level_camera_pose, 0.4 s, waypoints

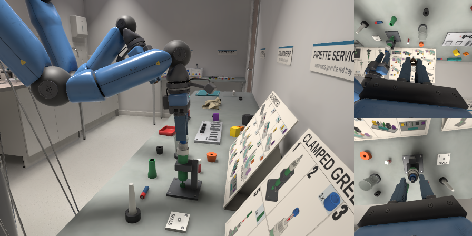R 16 231 636, 7 100 -1, -14 0 -99, 34. L -83 99 861, 47 85 -24, 46 0 89, 16. Base. Camera 414, 0 28 96, 100 0 0
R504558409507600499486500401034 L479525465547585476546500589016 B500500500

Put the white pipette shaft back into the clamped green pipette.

R498549403513599496478499402037 L479525465546585476546500589000
